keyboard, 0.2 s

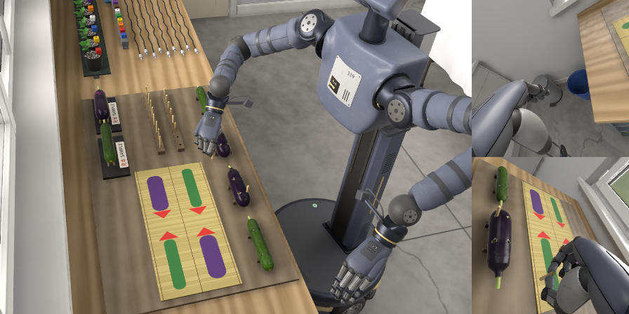R -6 1182 1252, -2 100 -8, -28 -9 -96, 0, tips 17 35 106, 19 54 107, 6 43 70, -10 40 62, -21 40 56. L 347 1070 713, 0 100 0, 76 0 65, 96, tips 15 12 123, 21 -106 124, 4 -106 125, -13 -107 122, -28 -104 102. Base. Camera 2042, 4 69 72, 100 -6 0

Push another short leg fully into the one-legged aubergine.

R> d26 r2 s36 i1 q4
